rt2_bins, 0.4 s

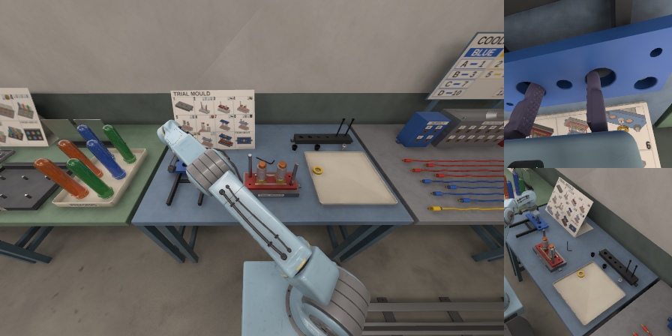R 581 491 45, 14 1 -99, 0 100 1, 53. Base. Head 0 47. Camera 20 185 616, 68 0 -73, 0 -100 0

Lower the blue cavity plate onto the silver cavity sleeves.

0 128 127 142 128 128 128 100 128 128 128 128 128
